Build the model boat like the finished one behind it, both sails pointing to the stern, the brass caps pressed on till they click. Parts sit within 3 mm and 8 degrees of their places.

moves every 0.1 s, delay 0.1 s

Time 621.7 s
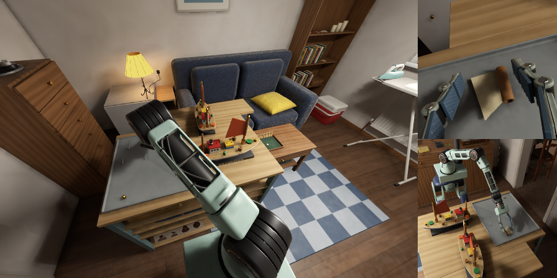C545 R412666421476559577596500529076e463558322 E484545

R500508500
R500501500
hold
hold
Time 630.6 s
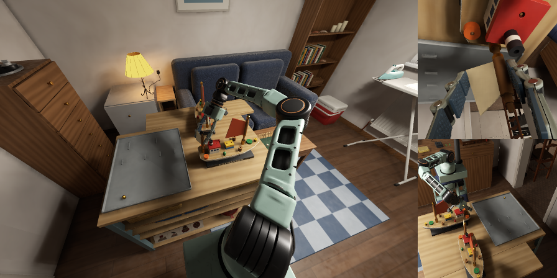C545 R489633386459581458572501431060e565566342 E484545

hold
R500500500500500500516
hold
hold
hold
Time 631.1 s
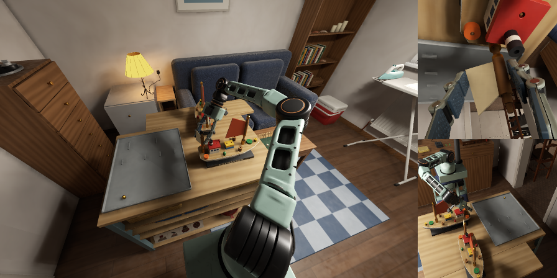C545 R489633386459581458572501431073e565566342 E484545

hold
hold
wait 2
R504492504
R507482507500499500500
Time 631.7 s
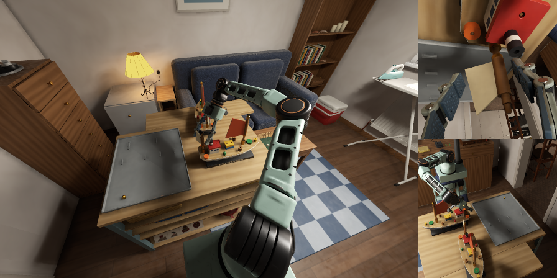C545 R489633386459581458572500431076e565566342 E484545

R506469507501498499500
R500459503503497498497
R486458492504495496500
R472464481505494495489
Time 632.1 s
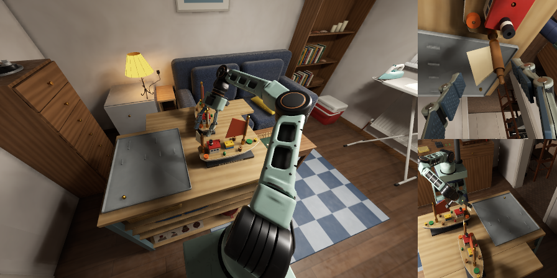C545 R489617387463584459575501434073e561558341 E484545

R461478474505493495500
R457490470506492495489
R455499470507491495500e478480498
R455504469507491495491e475482498
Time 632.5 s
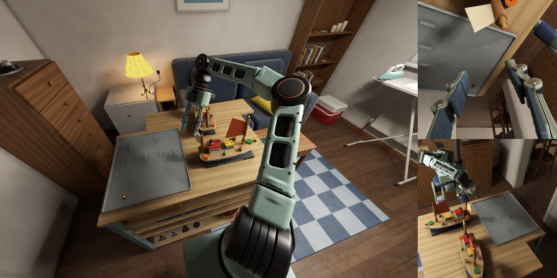C545 R471611375475590464583500444056e552548339 E484545

R456509469507491496500e473485500
R456512470508490496493
R457514471509489496500
R456516470510489496494
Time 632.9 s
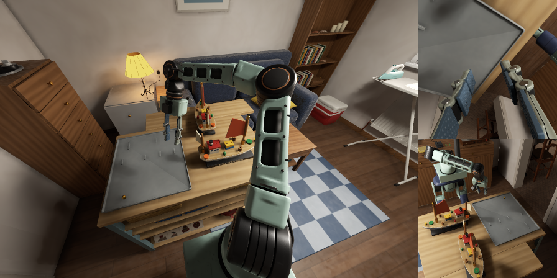C545 R452616361487595472590500457043e539542339 E484545

R458518471510490496500
R459519471510490497493
R458520471510490497500
R458522471510489498500
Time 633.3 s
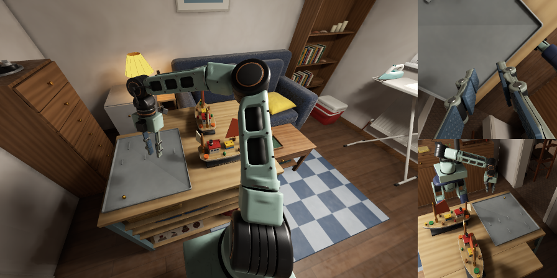C545 R436623350495599484595500470031e526540339 E484545

R459523472510490498500
R460525472510490499500
R460526473510490499500
R461528474509491499500
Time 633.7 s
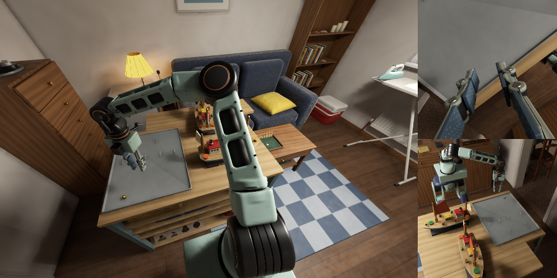C545 R417635336500600500599500487031e501542337 E484545

R462530474508492500500
R463533475508492501500
R467535478507493501500
R472537481506494501500
